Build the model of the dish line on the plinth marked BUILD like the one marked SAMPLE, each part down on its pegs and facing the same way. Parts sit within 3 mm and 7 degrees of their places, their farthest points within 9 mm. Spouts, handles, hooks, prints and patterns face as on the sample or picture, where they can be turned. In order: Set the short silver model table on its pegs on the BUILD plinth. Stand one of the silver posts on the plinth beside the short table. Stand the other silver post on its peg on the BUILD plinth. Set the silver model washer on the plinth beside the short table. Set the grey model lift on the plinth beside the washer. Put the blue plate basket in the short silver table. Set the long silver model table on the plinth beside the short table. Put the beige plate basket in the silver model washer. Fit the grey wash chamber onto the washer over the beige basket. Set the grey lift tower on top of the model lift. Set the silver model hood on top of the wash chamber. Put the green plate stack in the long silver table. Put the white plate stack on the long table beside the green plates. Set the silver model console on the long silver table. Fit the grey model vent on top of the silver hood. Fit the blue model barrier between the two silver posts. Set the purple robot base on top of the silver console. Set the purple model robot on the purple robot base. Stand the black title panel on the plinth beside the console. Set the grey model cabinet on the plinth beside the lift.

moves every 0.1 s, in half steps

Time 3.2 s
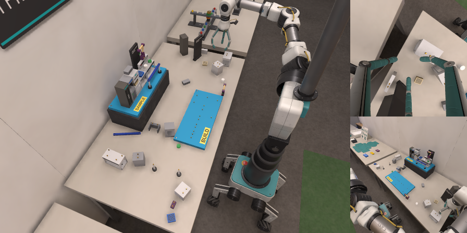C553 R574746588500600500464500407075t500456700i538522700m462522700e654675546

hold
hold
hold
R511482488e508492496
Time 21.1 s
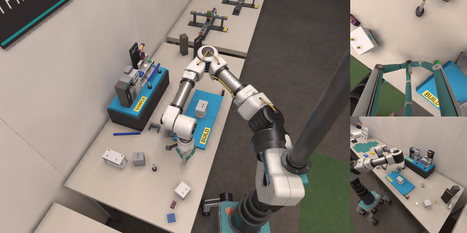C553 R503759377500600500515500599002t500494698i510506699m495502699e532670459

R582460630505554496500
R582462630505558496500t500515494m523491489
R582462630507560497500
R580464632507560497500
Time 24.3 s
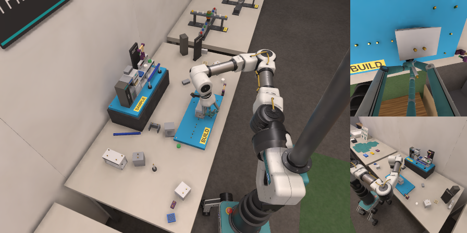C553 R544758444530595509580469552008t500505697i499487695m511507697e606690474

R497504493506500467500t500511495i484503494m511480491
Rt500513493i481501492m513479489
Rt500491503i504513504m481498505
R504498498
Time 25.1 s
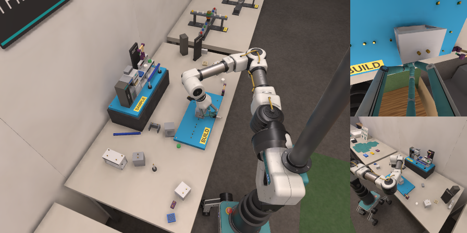C553 R545759444541591511576460551010t500506696i501488696m515503694e595688476

hold
hold
hold
hold
hold
hold
hold
hold
hold
hold
hold
Ri503513504
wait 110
Ri503514504
hold
hold
hold
hold
hold
hold
hold
hold
hold
hold
hold
hold
hold
hold
hold
hold
hold
hold
hold
hold
hold
hold
hold
hold
hold
hold
hold
hold
hold
hold
hold
hold
hold
hold
hold
hold
hold
hold
hold
hold
hold
R502478497
R505462496499496502500i504512504m483499506
R512454497490480507500t500488503i507514504m480501506
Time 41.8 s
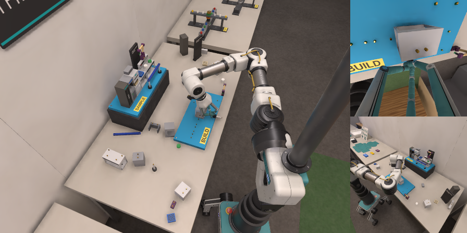C553 R545756444540591511576460552009t500506697i501488696m515503694e595688476

R518460498479460512500t500481503i512517504m474505506
R524468500473442517500t500477503i516520504m470507506e587498481
R523476502472434522500m472506506e604488476
R525480503474430523500i504508500m489503501e612470467
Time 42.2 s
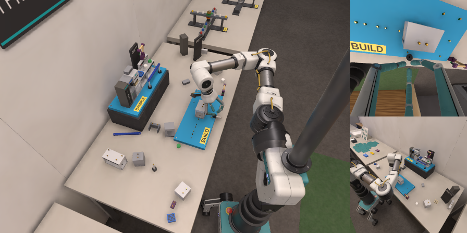C553 R547751444528596508559476577020t500483699i516506700m487509700e609688473

R525482503475428524500t500498500e618462459
R526484504480428525500e617472451
R526484504483428527500
R526484504487434525500
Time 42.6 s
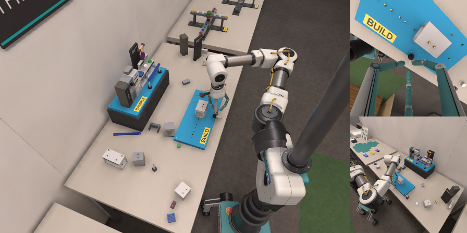C553 R551748445510599503521495598024t500481700i516509700m484509699e629683465

R528484503489444522500
R519488501495464514500
R510494500498482506500
hold
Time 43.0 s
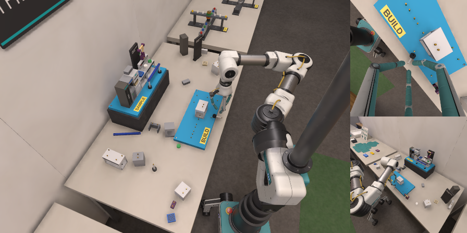C553 R554746445500600500496500600024t500481700i516509700m484509699e641685458

hold
hold
hold
hold
R498498496
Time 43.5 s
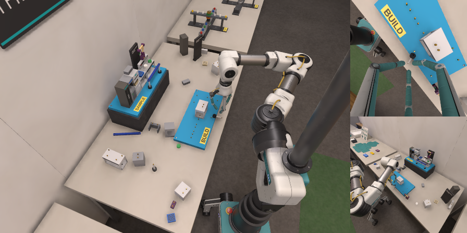C553 R554747446500600500495500600024t500481700i516509700m484509699e641685458

R497496498 B500500499
R494496498500498500500 B499501498
R491498499 B498502497
R488498499 B498502495
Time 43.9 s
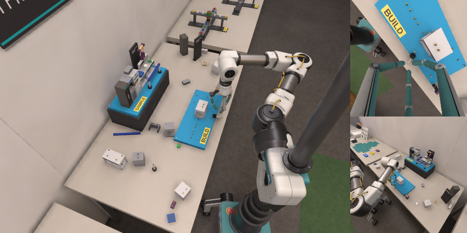C553 R554747445500600500495500600024t500481700i516509700m484509699e641684458

R484498498500498500500e485506511 B498502494
R481498499500496500500 B497502493
R478498499 B496503493
R477496501500496500500 B496503491
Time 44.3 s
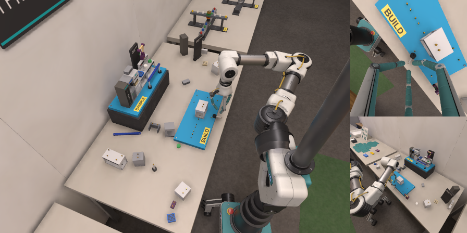C553 R554747445500600500495500600024t500481700i516509700m484509699e641685459

R472496502502496501500 B496504490
R467498501502494501500 B495504489
R466498500500494500500 B494505488
R463496500500494500500 B494505487
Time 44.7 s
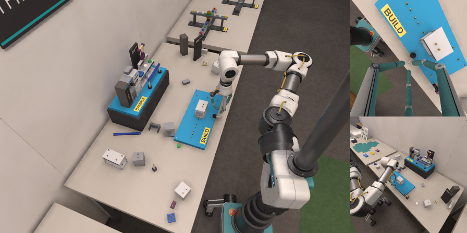C553 R554747445500600500495500600024t500481700i516509700m484509699e641684459

R460496501500494500500 B494505486
R457498501502492501500 B493505485
R456498503500492500500e458506524 B493506485
R453498503500492500500 B493507484
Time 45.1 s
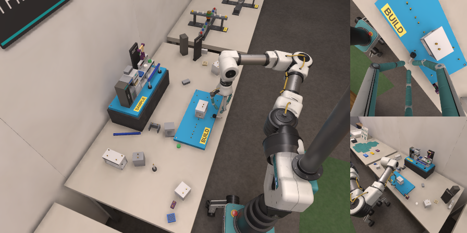C553 R554746446500600500495500600024t500481700i516509700m484509699e641684459

R449496503500492500500 B492507482
R446498500502492501500 B491507481
R447496502500492503500 B491507481
R443498504502490501500 B491508481
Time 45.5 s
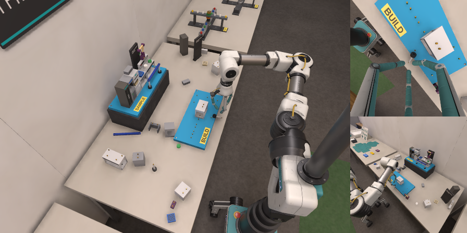C553 R555747445500600500496500600024t500481700i516509700m484509699e642684458

R440498504500490500500 B491508480
R437496502500490500500 B491508479
R437496502500490500500 B491508478
R436498503502490501500 B490509478
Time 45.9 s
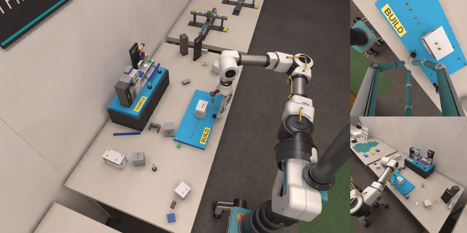C553 R554746445500600500496500600024t500481700i516509700m484509699e642685456

R433498504502488501500 B490509477
R432496503502488501500 B489509477
R429496503500488500500 B489509476
R430498504499488502500 B489509476
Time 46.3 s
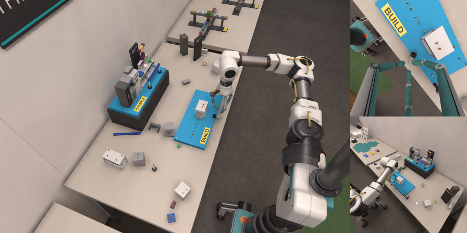C553 R555747445501600500496500600024t500481700i516509700m484509699e642686453

R429496503500488503500 B490509476
R429498503502488501500 B489509476
R426496504502488501500 B489510475
R426498504500490500500e431500514 B489510475
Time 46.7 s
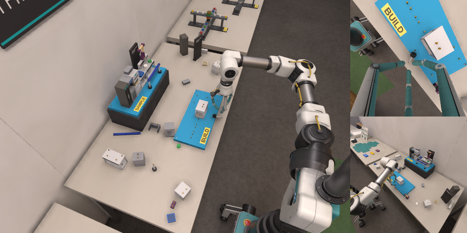C553 R555746446500600500496500600024t500481700i516509700m484509699e642687449

R426496504500488500500 B489510475
R426496504502488501500 B488510475
R428496505502488501500 B488510475
R426498504502488501500 B489509475
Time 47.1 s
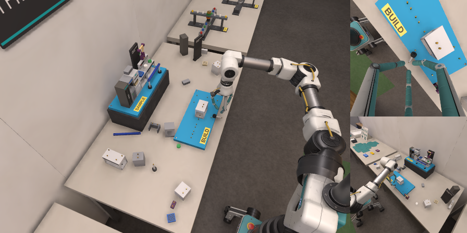C553 R555746445500600500496500600024t500481700i516509700m484509699e643687443

R426498504502488501500 B489509475
R426498504502488501500 B489510475
R429496503502488501500 B489510475
R427496502500488500500 B489509475
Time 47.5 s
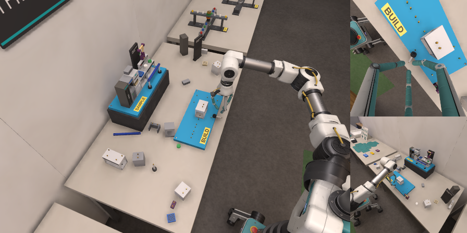C553 R555747446500600500496500600024t500481700i516509700m484509699e642687436

R428498505500488500500 B489509476
R429498506502488501500 B489509477
R430496504502490501500e433494501 B490509477
R432496503502490501500 B490509477
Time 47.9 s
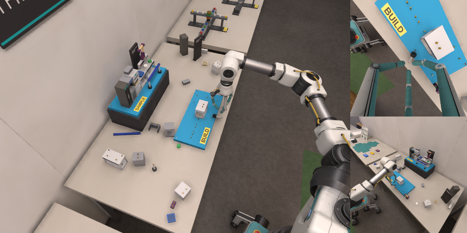C553 R555746446500600500496500600024t500481700i516509700m484509699e641687429

R433496504502490501500 B490509477
R434498502502490501500 B490509478
R436496503502490501500 B490508479
R437498502500490500500 B491508479
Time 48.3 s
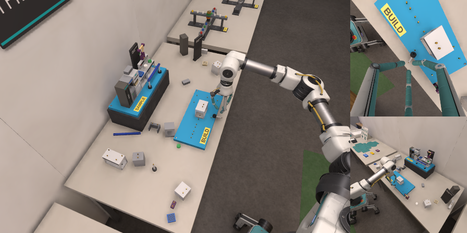C553 R555747446500600500496500600024t500481700i516509700m484509699e640686422

R442496502500490500500 B491508480
R443498504500490500500 B491507481
R444496502502490501500 B492507481
R447496502502490501500 B492507482
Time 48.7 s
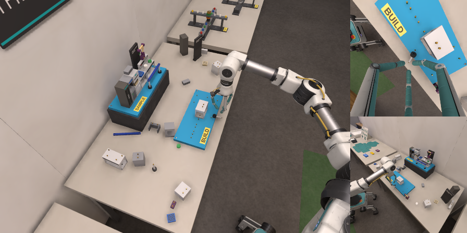C553 R555746446500600499496501600024t500481700i516509700m484509699e638685415

R449498503502492501500 B492507483
R450498501502492501500 B493506484
R454496502502494501500 B494506485
R457498501500494500500 B494505486
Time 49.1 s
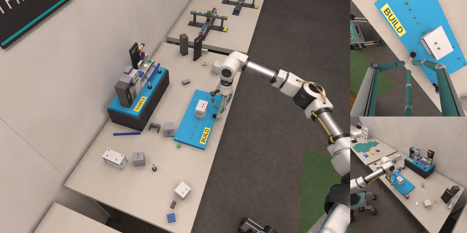C553 R554747446500600500496500600024t500481700i516509700m484509699e636685409

R460496501500494500500 B494505486
R463496500500494500500 B494505487
R466498500502494501500 B494504489
R467498498502494501500 B495504490
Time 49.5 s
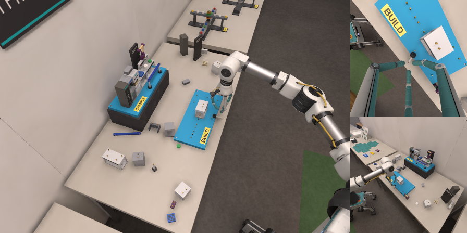C553 R554747446500600500496500600024t500481700i516509700m484509699e633684404

R473496500 B496504491
R474496501500496500500 B496503491
R478496499501496498500 B497502493
R481496499 B497502494
